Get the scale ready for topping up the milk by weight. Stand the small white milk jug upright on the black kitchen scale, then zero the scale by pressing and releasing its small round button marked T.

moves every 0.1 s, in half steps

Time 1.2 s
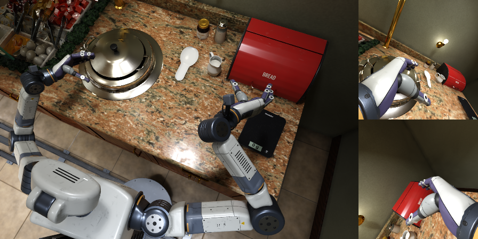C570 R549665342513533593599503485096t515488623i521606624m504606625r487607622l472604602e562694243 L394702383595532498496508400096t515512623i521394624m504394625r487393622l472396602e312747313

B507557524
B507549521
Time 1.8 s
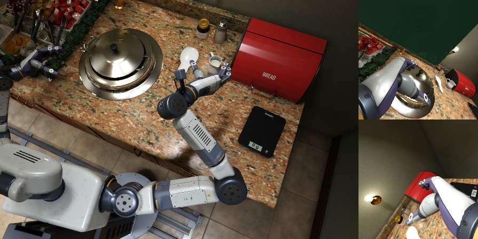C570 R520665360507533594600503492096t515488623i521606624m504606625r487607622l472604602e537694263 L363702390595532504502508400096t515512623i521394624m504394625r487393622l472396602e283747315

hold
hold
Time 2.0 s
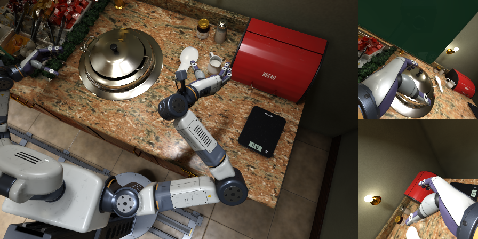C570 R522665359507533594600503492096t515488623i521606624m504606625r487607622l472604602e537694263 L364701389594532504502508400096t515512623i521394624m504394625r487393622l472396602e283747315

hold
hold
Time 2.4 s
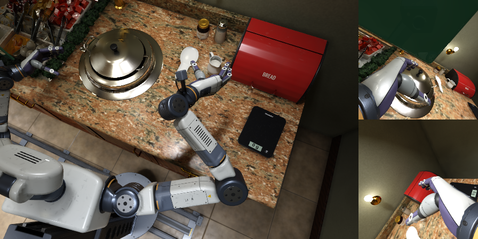C570 R521665359507533594600503492096t515488623i521606624m504606625r487607622l472604602e538694263 L364702389595532504502508400096t515512623i521394624m504394625r487393622l472396602e283747315

hold
hold
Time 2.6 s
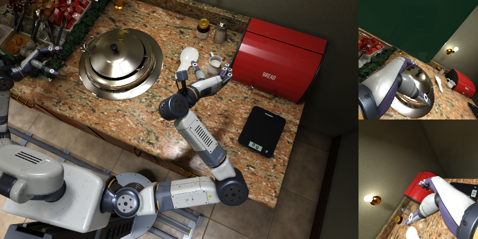C570 R521665359507533594600503492096t515488623i521606624m504606625r487607622l472604602e537694263 L364701389594532504502508400096t515512623i521394624m504394625r487393622l472396602e283747315

hold
hold
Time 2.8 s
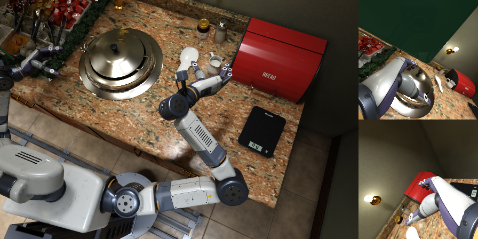C570 R521665359507533594600503492096t515488623i521606624m504606625r487607622l472604602e537694263 L364702389595532504502508400096t515512623i521394624m504394625r487393622l472396602e283747315

R499516508498502500500
R499536516498506500500
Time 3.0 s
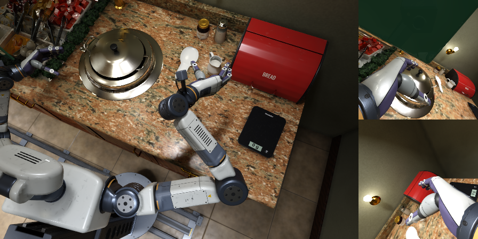C570 R521667360508534594600503491096t515488623i521606624m504606625r487607622l472604602e537694263 L364701389595532504502508400096t515512623i521394624m504394625r487393622l472396602e283747315

R498562528496510500500
R497576538496514500500
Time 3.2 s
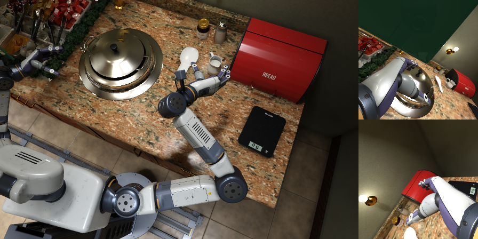C570 R521674363511535593599503487096t515488623i521606624m504606625r487607622l472604602e537695265 L364701389594532504502508400096t515512623i521394624m504394625r487393622l472396602e283747315

R495588544494516500500
R498594546494518502500
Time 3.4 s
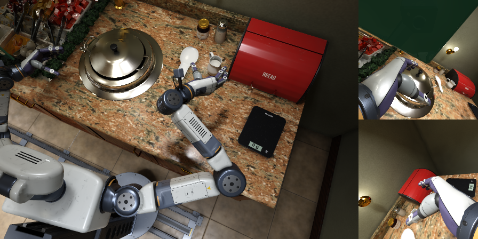C570 R521682367516537592598503481096t515488623i521606624m504606625r487607622l472604602e537696269 L364702389594532504502508400096t515512623i521394624m504394625r487393622l472396602e283747315

R498598546492518503500
R496600546492516501500
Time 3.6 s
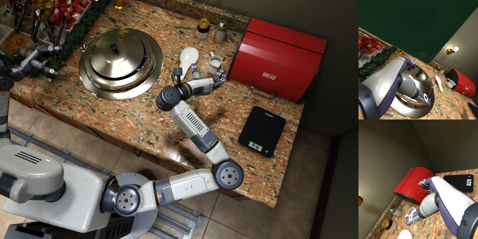C570 R521692372522539589597503475096t515488623i521606624m504606625r487607622l472604602e536699274 L364702389594532504502508400096t515512623i521394624m504394625r487393622l472396602e283747315

R496600546494516500500
R496600546494518500500e480514554
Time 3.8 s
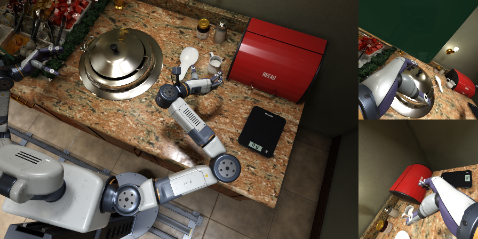C570 R521700375525540588596503471096t515488623i521606624m504606625r487607622l472604602e534701279 L364702389594532504502508400096t515512623i521394624m504394625r487393622l472396602e283747315

R496600546492518501500e478494554
R496596548492518501500e476482554
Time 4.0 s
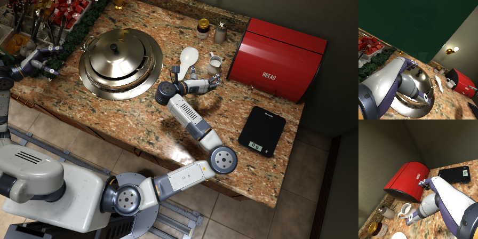C570 R521713381532543584593502464096t515488623i521606624m504606625r487607622l472604602e532701285 L364702389594533504502508400096t515512623i521394624m504394625r487393622l472396602e283747315

R498596548494516502500e469478561
R502594550494516502500e463480565
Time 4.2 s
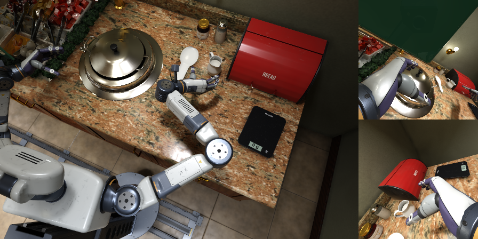C570 R521720384535544582592502460096t515488623i521606624m504606625r487607622l472604602e529700291 L364702389594532504502508400096t515512623i521394624m504394625r487393622l472396602e283747316

R508592554494516502500e459478565
R512588557492516501500e451482570 L500502498
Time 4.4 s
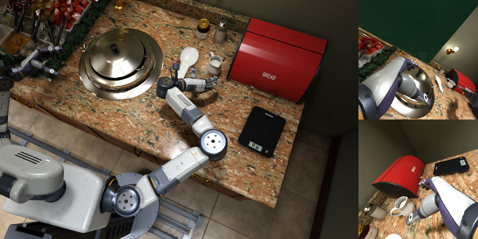C570 R522729390539546579589502455096t515488623i521606624m504606625r487607622l472604602e525698297 L364702389594532504502508400096t515512623i521394624m504394625r487393622l472396602e283747315

R518574557494512500500e453486562
R520558553496510500500
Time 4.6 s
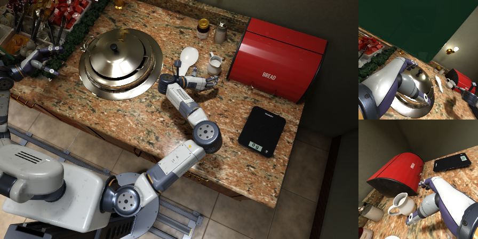C570 R524739397544548576587500450096t515488623i521606624m504606625r487607622l472604602e520696304 L364702389594532504502508400096t515512623i521394624m504394625r487393622l472396602e282747315

R521540540
R516528529498504500500
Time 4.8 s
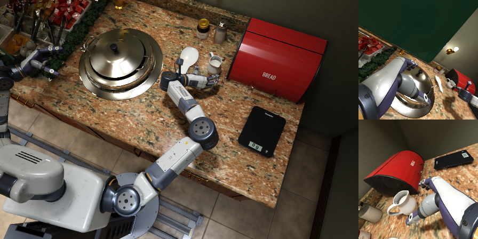C570 R526742401545548575585500448096t515488623i521606624m504606625r487607622l472604602e517698308 L364702389594532504502508400096t515512623i521394624m504394625r487393622l472396602e282747315

R509514515498502500500
hold
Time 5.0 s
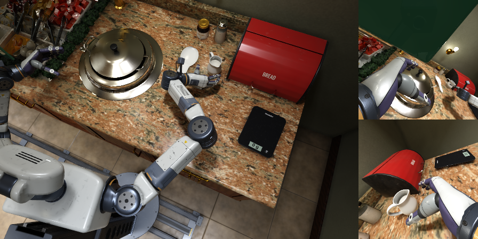C570 R527744402546549574585500447096t515488623i521606624m504606625r487607622l472604602e516699310 L364702389594532504502508400096t515512623i521394624m504394625r487393622l472396602e282747315

hold
R500500500
hold
